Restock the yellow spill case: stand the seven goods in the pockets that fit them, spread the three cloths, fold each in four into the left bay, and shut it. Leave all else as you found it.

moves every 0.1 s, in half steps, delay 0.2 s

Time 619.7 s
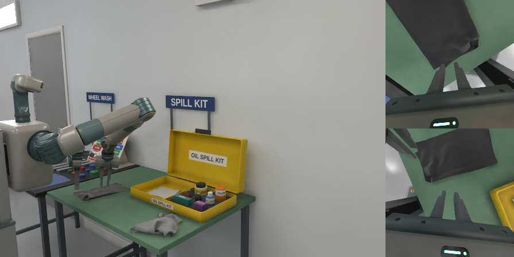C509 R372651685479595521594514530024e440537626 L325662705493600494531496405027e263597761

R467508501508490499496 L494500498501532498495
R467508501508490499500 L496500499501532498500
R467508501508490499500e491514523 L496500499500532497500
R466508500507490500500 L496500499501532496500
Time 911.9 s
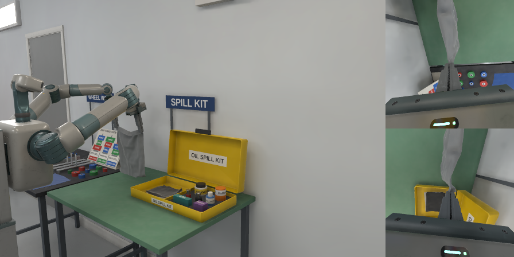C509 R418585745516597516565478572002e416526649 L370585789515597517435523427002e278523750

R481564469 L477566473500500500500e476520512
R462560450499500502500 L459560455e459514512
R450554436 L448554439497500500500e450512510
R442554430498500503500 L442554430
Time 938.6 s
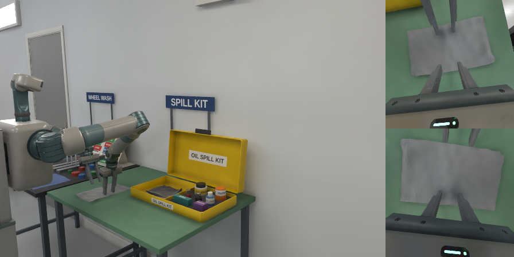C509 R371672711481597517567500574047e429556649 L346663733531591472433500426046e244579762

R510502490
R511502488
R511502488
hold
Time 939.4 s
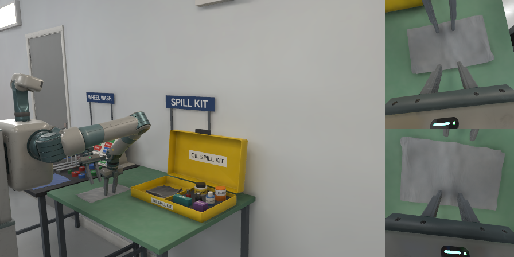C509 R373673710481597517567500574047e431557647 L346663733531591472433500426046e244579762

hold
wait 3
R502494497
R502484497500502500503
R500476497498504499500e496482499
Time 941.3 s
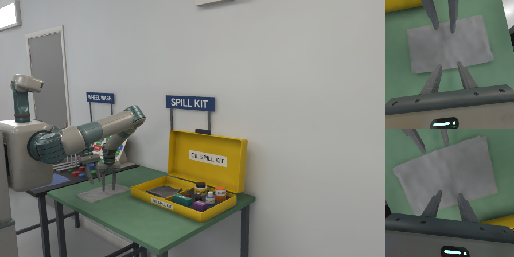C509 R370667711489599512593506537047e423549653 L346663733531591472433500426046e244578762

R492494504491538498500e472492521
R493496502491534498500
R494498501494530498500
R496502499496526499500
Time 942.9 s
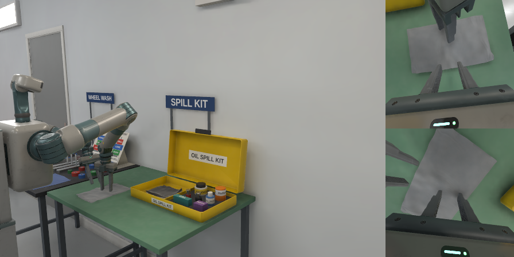C509 R367669714497600504595504470047e411546662 L346663733531591472433500426046e244578762

R497504500497524498500
R496504499497524498500
R494502501497524498500
R496504499498524499500
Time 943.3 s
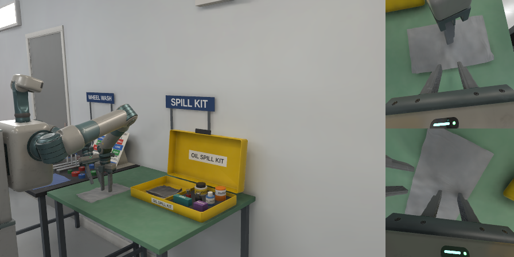C509 R367670714498600503590503456047e412549662 L347663733531591472433500426046e244578762

R497504500498524499500
R498504499498524499500
R497504500498524499500e498518506
R498504499498520499500e505526504
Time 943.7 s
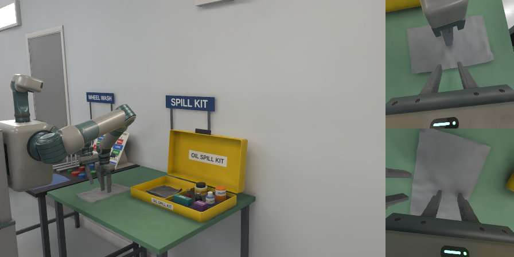C509 R366671715499600501583501444047e409549664 L346663733531591472433500426046e244578762

R497506498498516499500e512536501
R497508498
R500512497
R501512498500502500500
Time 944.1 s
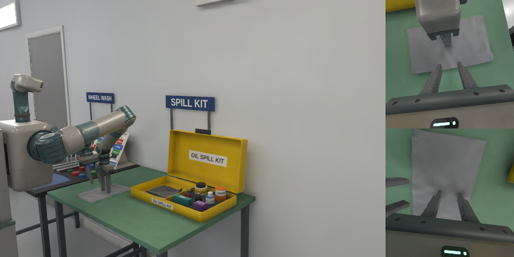C509 R366672715500600500576500435047e410551664 L346663733531591472433500426046e244578762

R500512497
R500508497
hold
hold
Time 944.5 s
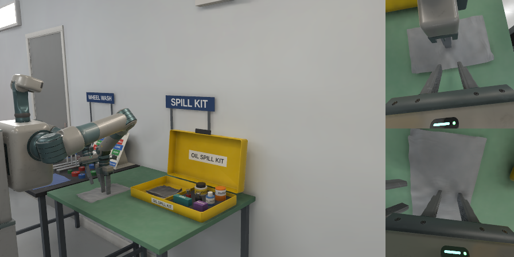C509 R366674715500600499574499433047e410554664 L346663733531591472433500426046e244578762

R502506497500500500497
R504506495500500500493
R505506494
R506506492500500500497
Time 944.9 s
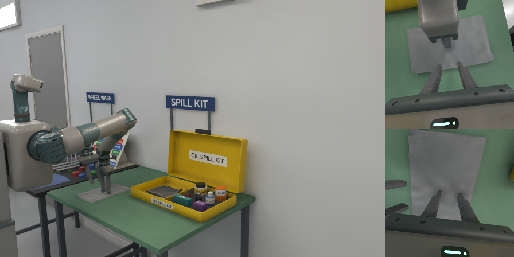C509 R365674715500600500574500433044e410554664 L346663733531591472433500426046e244578762

R506506492
R506506492498500499497
R507506490
hold
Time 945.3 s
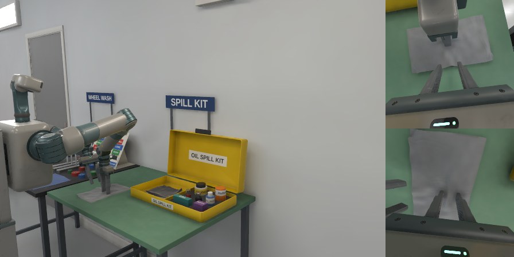C509 R366674715500600500574500433037e411554664 L346663733531591472433500426046e244578762

R506506492
hold
hold
hold
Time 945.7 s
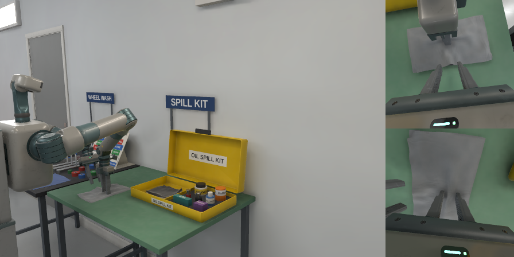C509 R366674714500600500574500433034e411554664 L346663733531591472433500426046e244578762

hold
R502498494
R502488494
R502472494500498500500
R501460496500496500500
R501462496502488501500
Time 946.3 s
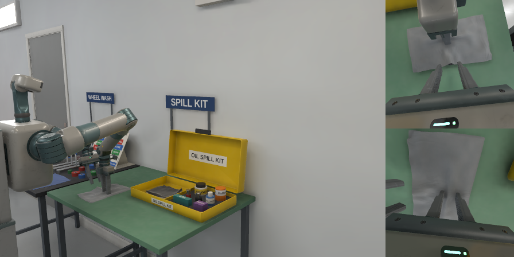C509 R367673714500600499574499433034e411554664 L346663733531591472433500426046e244578762

R504472495503480502504
R506484495506470502500
R509490492506462502500
R509492492506456502500
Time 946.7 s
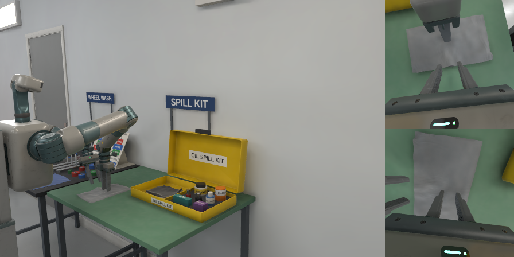C509 R367668714500600500578500437038e413550662 L346663733531591472433500426046e244578762

R507492490505456504504
R507494490506454505500
R507494490506454505500
R509494492508454503500
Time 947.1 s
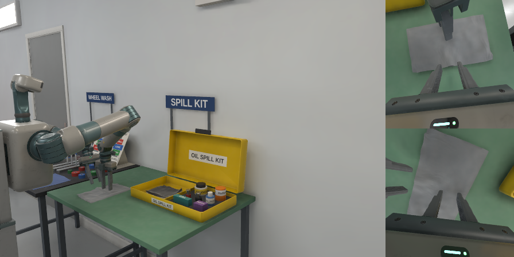C509 R368666713498600503590503456042e416550659 L346663733531591472433500426046e244578762

R509494492508454503504
R507494490508456503500e524506481
R507494490506458505500e524508481
R507494490505462504500
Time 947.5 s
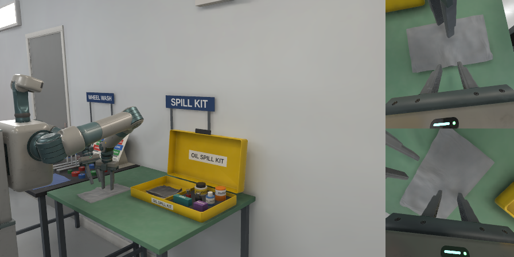C509 R370666712495600506598506482046e421551655 L346663733531591472433500426046e244578762

R506496492506468502500
R505500494504472501500
R504502495506474499500
R504504495507474500500
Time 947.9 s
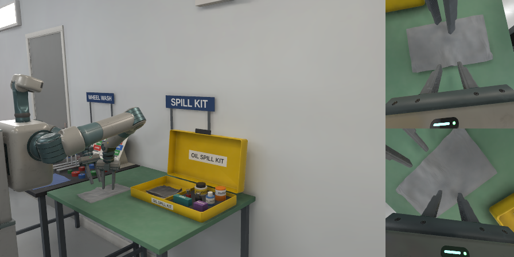C509 R371665711491599508600508504046e425551652 L346663733531591472433500426046e244578762

R504506495507476500500
R504506495507476500500
R504506495506476499500
R504506495506476499500
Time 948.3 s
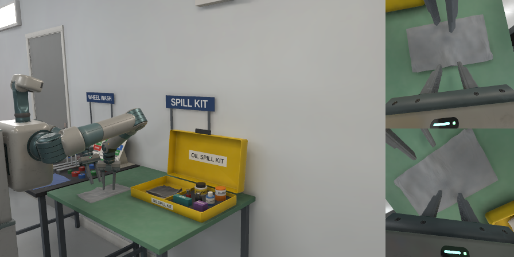C509 R371666710490599510598508519046e427553651 L346663733531591472433500426046e244578762

R502504494506476502500
R504504495506476502500
R504504495507476500500
R504504495507476500500
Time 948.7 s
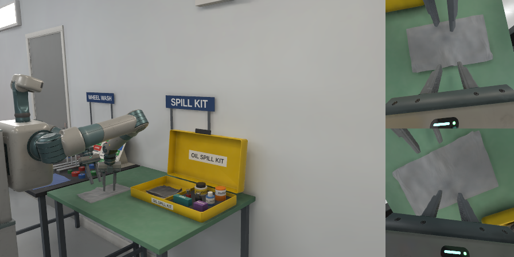C509 R372667710489599512594507533046e428554649 L346663733531591472433500426046e244578762

R502506494507476500500
R504506495507476500500
R504506495507476500500
R504504495506476499500e508508493
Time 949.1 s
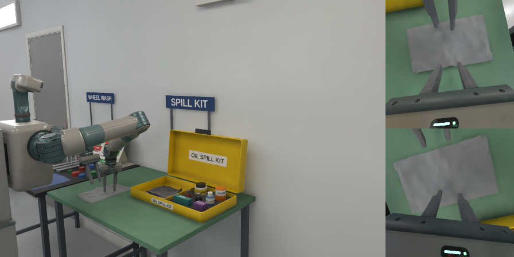C509 R373668709487598514589506546046e430556647 L346663733531591472433500426046e244578762

R502504494506474499500
R502504494506474499500
R502504494507476500500
R504506495507476500500
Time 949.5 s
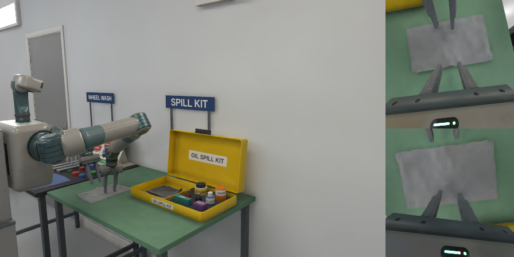C509 R373669709485598515581504558046e432557646 L346663733531591472433500426046e244578762

R504504495507476500500
R504506495504480501500
R501506496504484501500
R501510496
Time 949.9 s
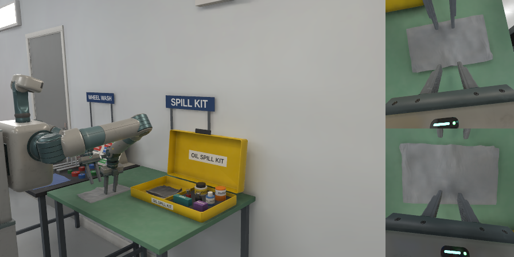C509 R374670709483597516572501569046e434559644 L346663733531591472433500426046e244578762

R501512496
R501514496500498500500
R500512497
R500508497
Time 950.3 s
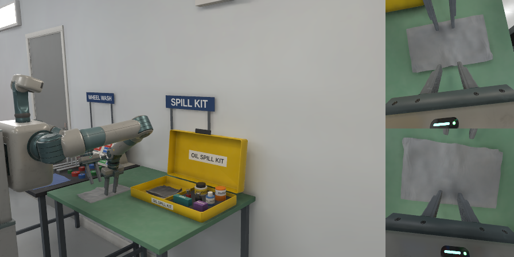C509 R374672708481597517567500574046e435561644 L346663733531591472433500426046e244578762

hold
hold
L501500498500500503500
L502502497504500505500
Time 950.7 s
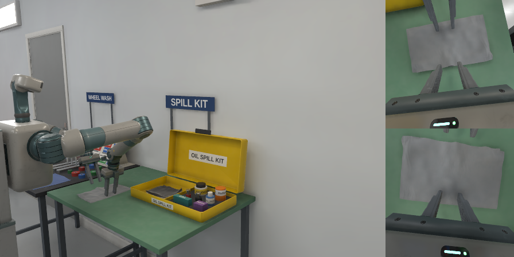C509 R374673708481597517567500574046e435562644 L346663733531591472433500426046e244578762

L504506495508500509500
L503510492512500511500
L503512492512500514500
L503512492514500515500
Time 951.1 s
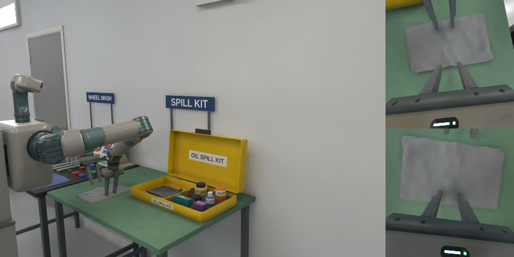C509 R374673708481597517567500574046e435562644 L347664732529592474433500426046e246578762

L502512494514500515500
L502512494514500515500
L502512494514500515500
L503512492514500515500
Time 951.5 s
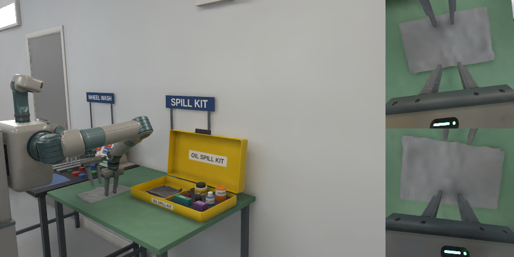C509 R374673708481597517567500574046e435562644 L347666732521596481433500426046e253577763

L503512492514500515500
L503512492514500515500
L504512495512500514500
L502510497511500513500
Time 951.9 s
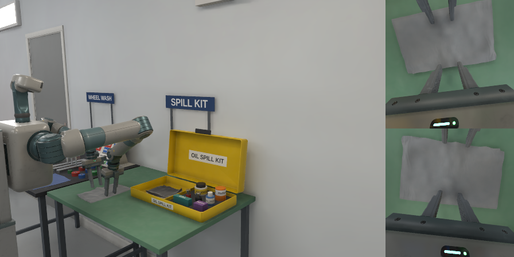C509 R374673708481597517567500574046e435562644 L347669731513599489433500426046e261576764

L502510497
L500512497
L500514497
L500516497
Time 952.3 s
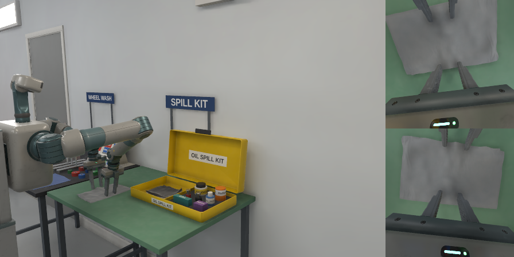C509 R374673708481597517567500574046e434562644 L348671731507600494433500426046e268576764

L501514498e511506498
L501514498e511504498
hold
hold
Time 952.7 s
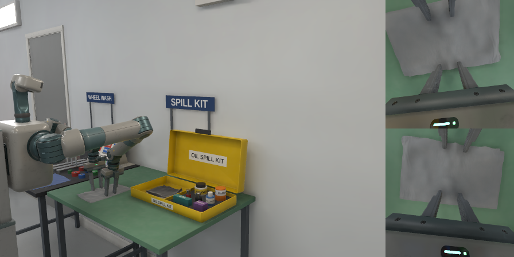C509 R374673708481597517567500574046e435562644 L348673730506600494433500426046e269577763

hold
hold
R500506497500500500494 L500506497500500500493
hold
hold
